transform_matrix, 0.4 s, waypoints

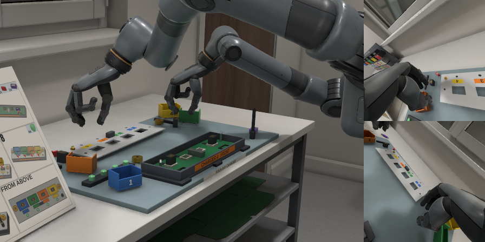R 622 -147 77, 0 2 -100, 94 34 1, 26, tips 17 26 123, 25 68 125, 6 68 124, -13 40 66. L 671 211 118, 0 -1 -100, -82 -57 1, 26, tips 17 -25 123, 25 -68 125, 6 -68 124, -13 -40 67. Base. Camera -139 1297 476, 45 -85 -26, -88 -48 4
right matrix: -0.341 0.940 -0.003 0.622 0.940 0.341 0.024 -0.147 0.024 0.005 -1.000 0.077; gripper: 0.026; thumb: 0.017 0.026 0.123; index: 0.025 0.068 0.125; middle: 0.006 0.068 0.124; ring: -0.013 0.040 0.066
left matrix: 0.575 -0.818 -0.001 0.671 -0.818 -0.575 -0.010 0.211 0.008 0.006 -1.000 0.118; gripper: 0.026; thumb: 0.017 -0.025 0.123; index: 0.025 -0.068 0.125; middle: 0.006 -0.068 0.124; ring: -0.013 -0.040 0.067
base: 0.000 0.000 0.000

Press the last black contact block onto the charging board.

right matrix: -0.415 0.910 0.006 0.660 0.910 0.415 0.022 -0.175 0.017 0.015 -1.000 0.062; index: 0.025 0.068 0.124; ring: -0.013 0.041 0.066
left matrix: 0.928 -0.374 -0.001 0.704 -0.374 -0.928 -0.009 0.230 0.003 0.009 -1.000 0.107; thumb: 0.017 -0.026 0.123; middle: 0.006 -0.067 0.124; ring: -0.013 -0.040 0.066
